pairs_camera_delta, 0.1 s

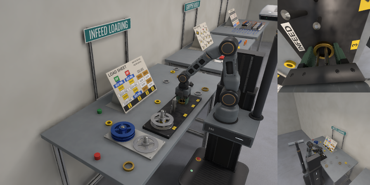R 310 59 1533, 2 88 48, 82 26 -51, 54. Base. Camera 824, -1 -88 -48

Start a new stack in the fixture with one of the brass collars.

position x=+0 y=+0 z=+0 grip=+12 | base forward=+0 left=+0 turn_left=+0.0
